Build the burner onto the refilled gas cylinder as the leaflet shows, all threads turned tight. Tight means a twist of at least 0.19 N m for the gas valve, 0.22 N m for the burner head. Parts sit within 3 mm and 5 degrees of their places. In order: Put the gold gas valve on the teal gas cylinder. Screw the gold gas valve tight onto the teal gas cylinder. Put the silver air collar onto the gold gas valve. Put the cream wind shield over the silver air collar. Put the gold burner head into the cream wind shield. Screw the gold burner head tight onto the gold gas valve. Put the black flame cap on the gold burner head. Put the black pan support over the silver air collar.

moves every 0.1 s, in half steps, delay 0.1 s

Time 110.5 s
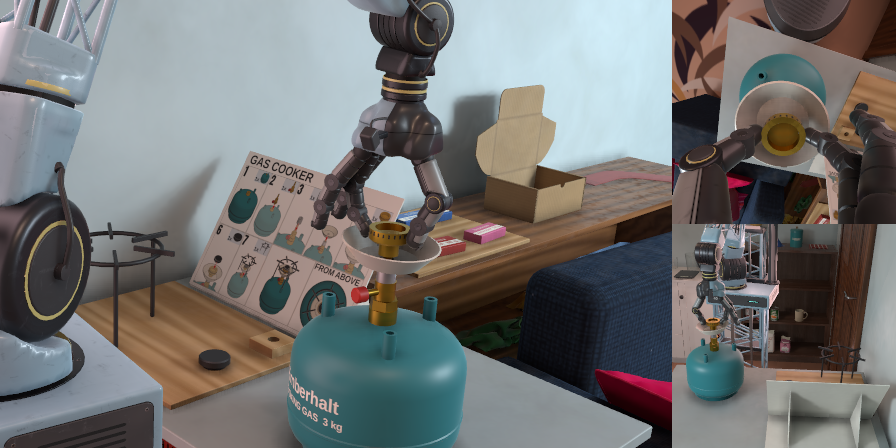C517 R523597562499600500419499559051t500461675i530594676m500535678r470598675e446464505

R500500500499590498500
R500500500499590498500e477506522
R500500500500592500500
R500500500500594500500
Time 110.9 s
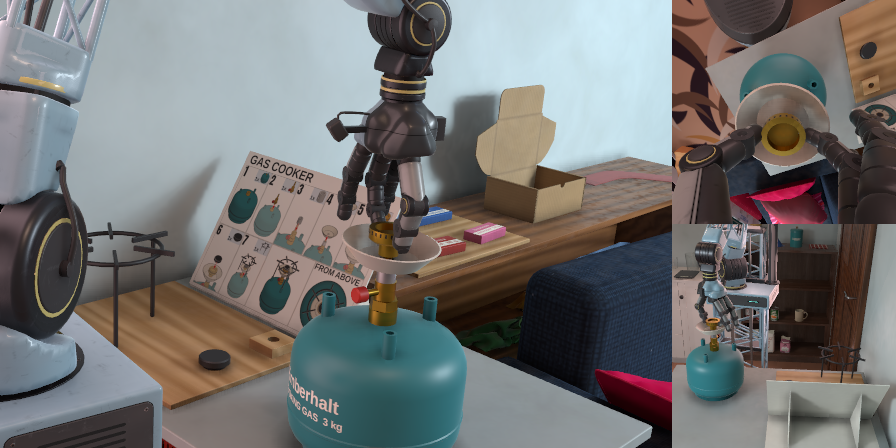C517 R523597562499600501473499596051t500461675i530594676m500535678r470598675e442465509

R500500500500594500500e476510527
R500500500500594500500
R500500500500594500500
R500500500500596500500
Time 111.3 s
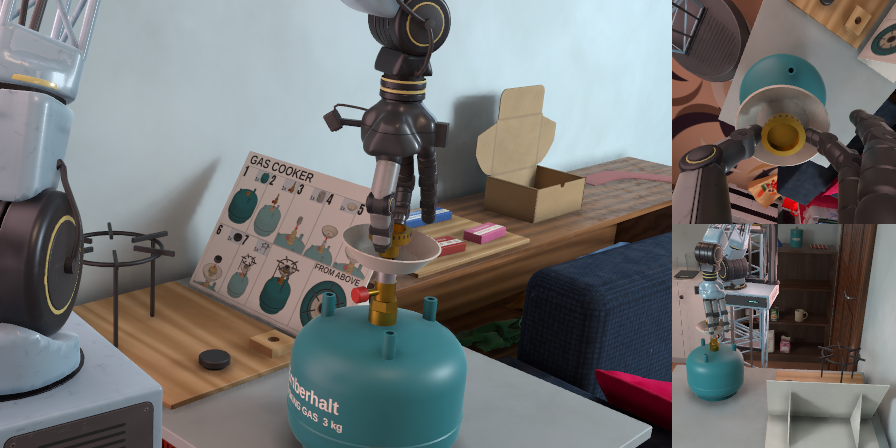C517 R523597562500600501532499595051t500461675i530594676m500535678r470598675e438467514

R500500500498598501500e470518540
R500500500498598501500
R500500500500598500500
R500498500500598500500e467526545
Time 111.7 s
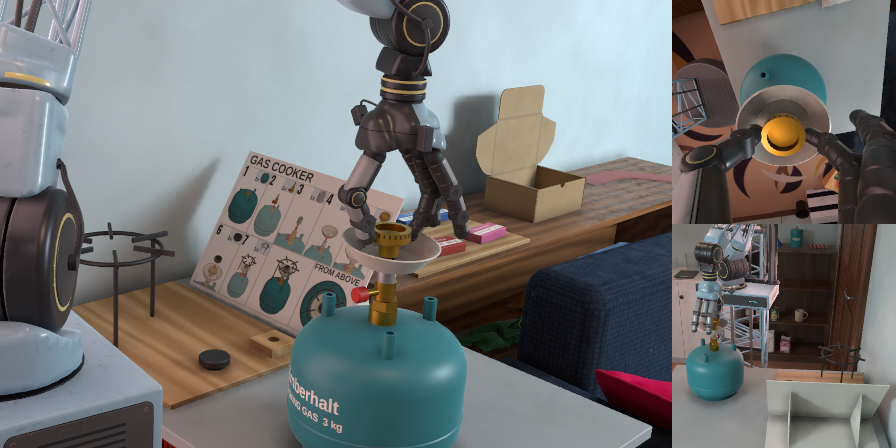C517 R523598562500600500590500544051t500461675i530594676m500535678r470598675e432470521

R498500501500600500500
R498500501500602500500
R500498500501604502500e468538552
R501500502501604502500
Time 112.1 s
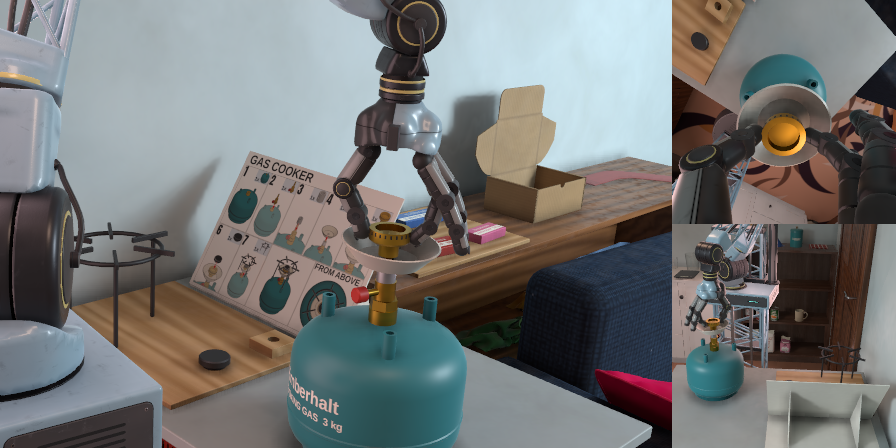C517 R523598562500600500596500473051t500461675i530594676m500535678r470598675e425476530

R500500503500604500500t500514497m500476492r500499500
R500498500501602502500e470548555
R501498502501600502500
R500500503501598502500m500476493r500497501
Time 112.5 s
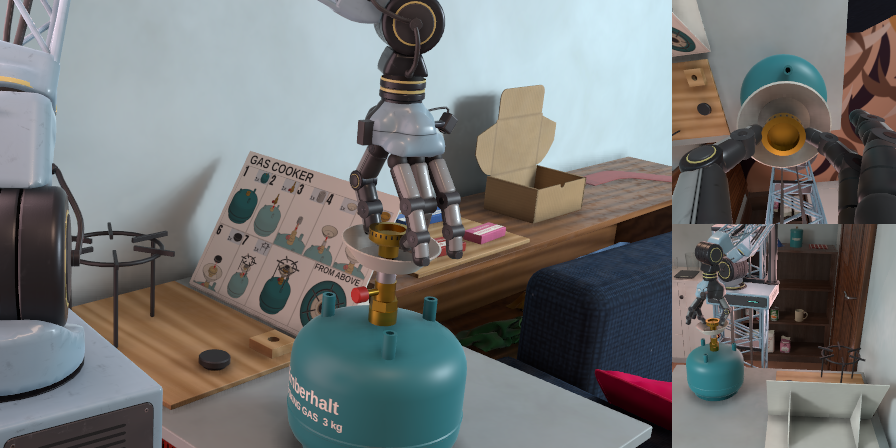C517 R523598562500600500552500414051t500461676i530594676m500535678r470597675e418485542

R501498502500598500500e477554550
R501498502500598500500
R501498502500596500500
R501498502503594500500e486554543
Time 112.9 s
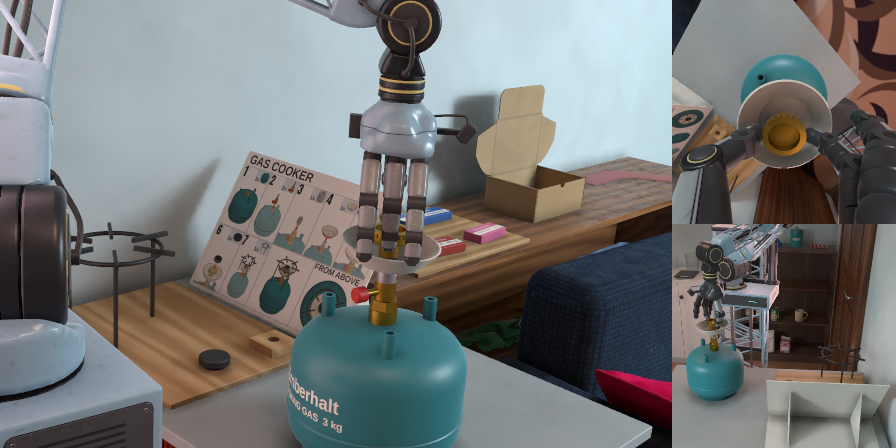C517 R523598562500600499483500401051t500462676i530594676m500536678r470595676e413496552

R501498502503594500500
R501498502501596502500
R501500502501594502500e495556538
R501500502500592500500
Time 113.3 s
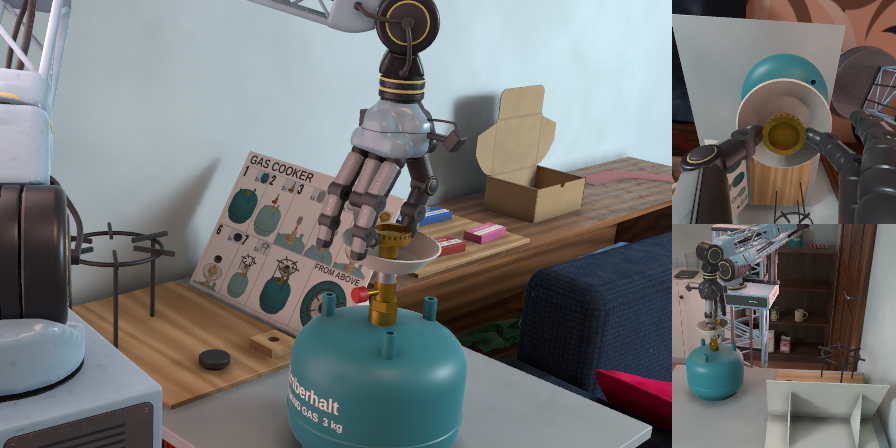C517 R523598562500600500424500435051t500462676i530594676m500536678r470595676e410508561

R501500502500584500500
R503500500501570502500e501540523
R501498502501548502500
R501498502500522500500
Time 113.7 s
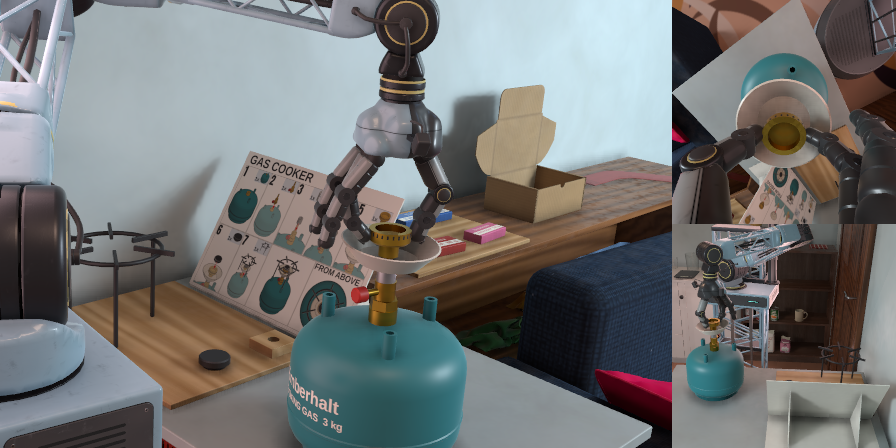C517 R523598562500600500401500485051t500462676i530594676m500536678r470595676e409518567

R501500502500506500500
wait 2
Rt500507499m500486497
R500498500t500501500m500499500
Rt500499500m500501500
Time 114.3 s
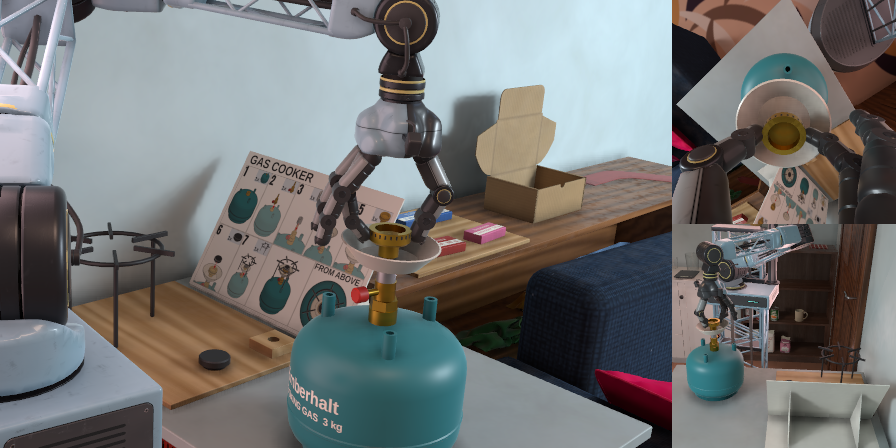C517 R523598562500600500400500491051t500462676i530594676m500536678r470595676e408520568

R500498500500494500500
R500498500500476500500t500499500
R500498497500454500500m500501500
R500498497500430500500t500495500i500502499m500504500r500502499e507458476
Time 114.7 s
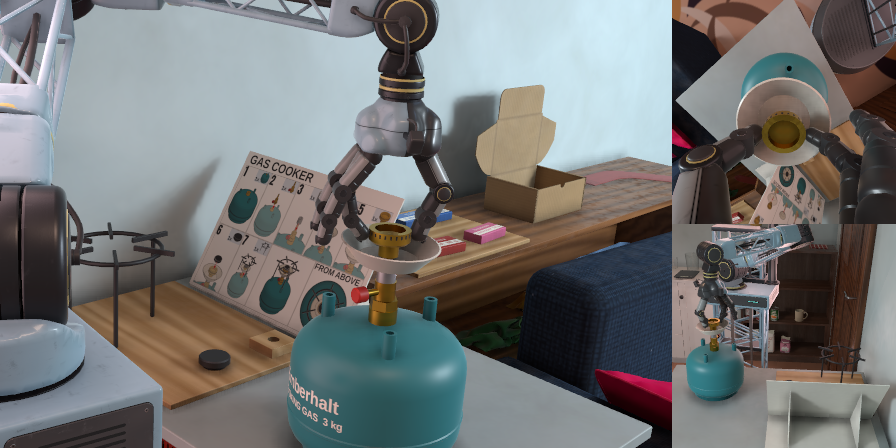C517 R523597563500600500401500484055t500460676i530594676m500538678r470595676e408519567

R500498497500414500500t500493500i500516492m500507500r500515492
R502498499500408500500i500520489r500520489e507448468
R500496497500406500500t500497500m500503500r500520488
R502498499499406498500i500516489r500515489
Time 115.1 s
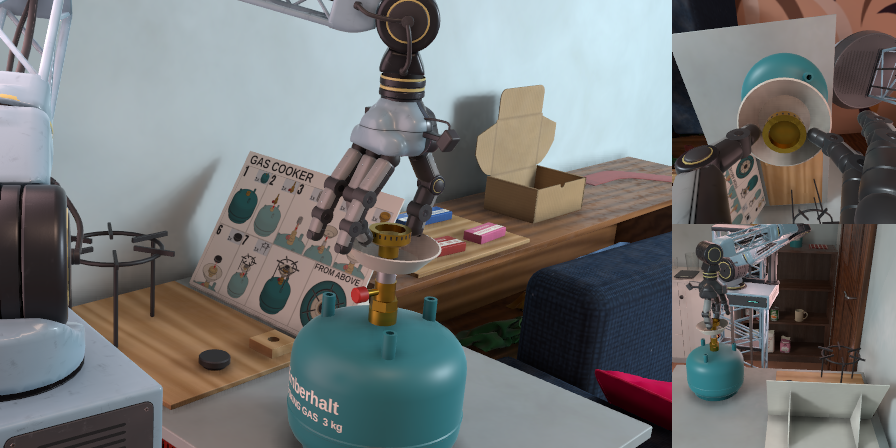C517 R523597562500600500426500433066t500454676i530607670m500543678r470607670e410509561

R500498500499404498500r500510492e511446460
R502498499500404500500i500509493r500507494
R502500499500404500500
R500500497500402500500r500502498e518446452
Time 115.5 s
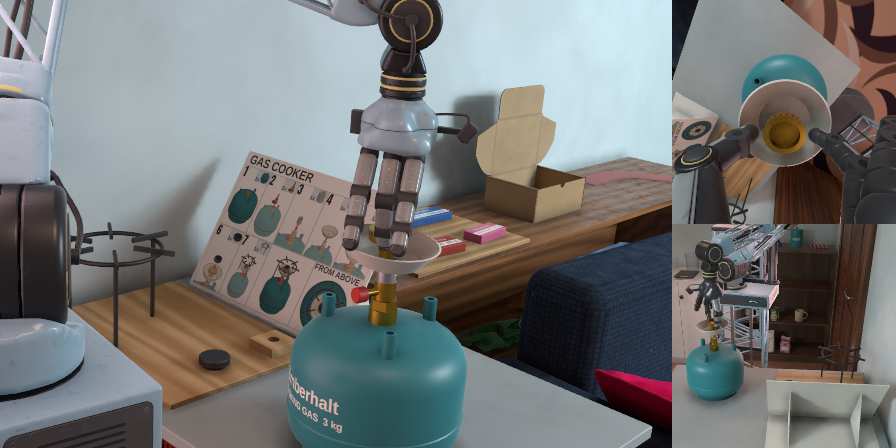C517 R523597562500600500486500401067t500454676i530623659m500544678r470622659e413497553

R499498498500402500500i500501499
R500498500500402500500
R503498500502402499500e525452448
R500500500502400499500
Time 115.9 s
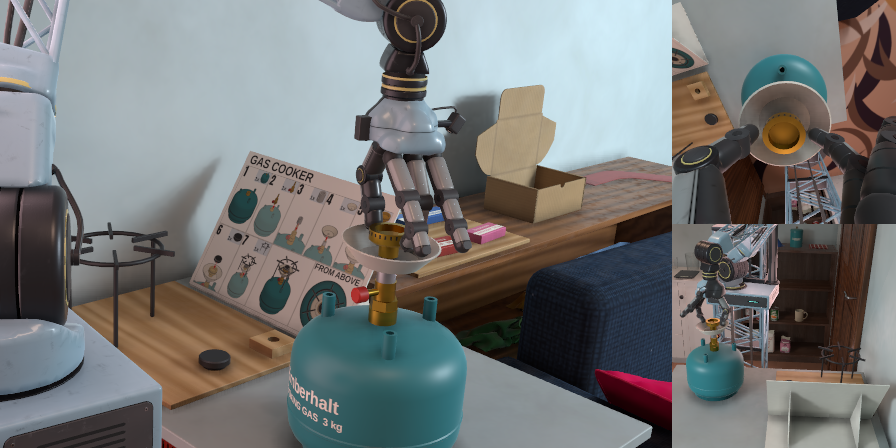C517 R524597562499600500554500416067t500454676i530624658m500544678r470624657e418486542

R498500501499400498500i500502498
R500498500499400498500e531460449
R500498500500398500500
R500500500500398500500e533468452
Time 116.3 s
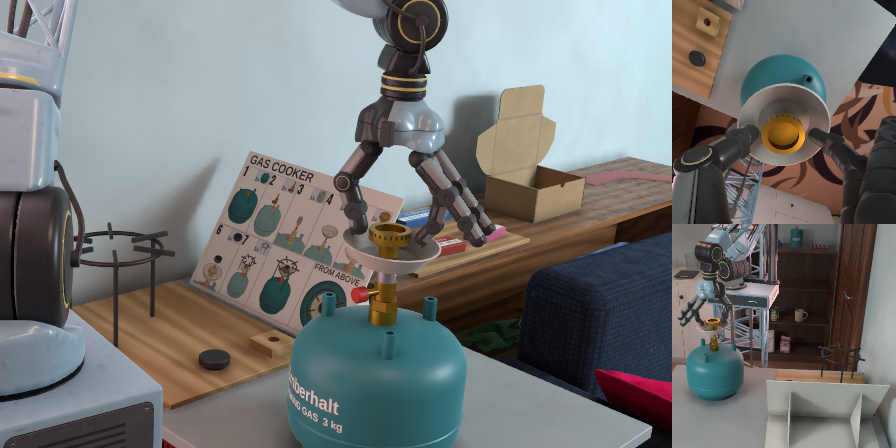C517 R524597562500600500594500465067t500454676i530623659m500544678r470624657e424477531

R502500499500400500500
R498500501500400500500
R498498501500400500500e528478459
R499498498500400500500
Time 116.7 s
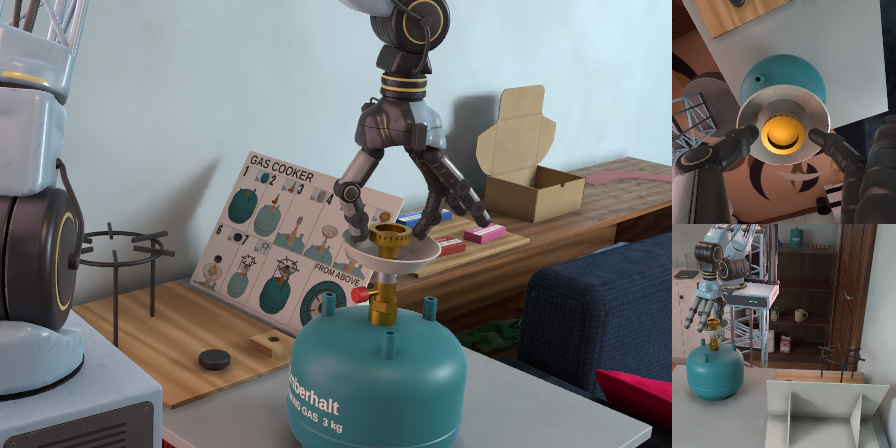C517 R523597562500600500589500545067t500454676i530623659m500544678r470624657e432470521

R499500498500402500500
R500500500500404500500e524488470
R500500500500406500500
R498500501500406500500
